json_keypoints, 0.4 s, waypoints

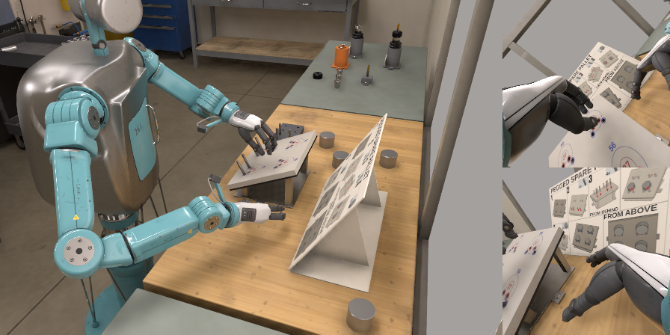R 483 -174 917, 13 84 -53, 98 -19 -7, 96, tips 15 -12 123, 21 106 124, 4 106 125. L 498 -52 1029, 49 -18 -85, -69 51 -51, 18, tips 15 -30 124, 22 -64 125, 4 -63 125. Base. Camera 493 -1077 1620, -3 84 -53, 100 2 -3
{"right": {"points": [467.6, -274.5, 981.0, 426.3, -163.0, 920.8, 539.9, -185.4, 913.3], "thumb": [15.0, -12.0, 123.1], "index": [21.2, 105.6, 124.2], "middle": [4.0, 106.3, 125.3]}, "left": {"points": [439.1, -30.2, 1131.8, 484.7, -42.0, 1019.8, 511.0, -61.4, 1038.9], "thumb": [14.5, -30.1, 124.0], "index": [21.7, -63.6, 125.5], "middle": [3.9, -62.6, 125.0]}, "base": [0.0, 0.0, 0.000]}

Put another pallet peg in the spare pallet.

{"right": {"points": [467.6, -274.6, 980.8, 426.4, -163.0, 920.7, 540.0, -185.4, 913.3]}, "left": {"points": [444.2, 32.1, 1157.6, 479.6, 24.2, 1041.6, 508.0, 3.7, 1058.1], "thumb": [14.6, -30.6, 124.5], "index": [20.7, -63.6, 125.5], "middle": [3.9, -63.3, 125.0]}}
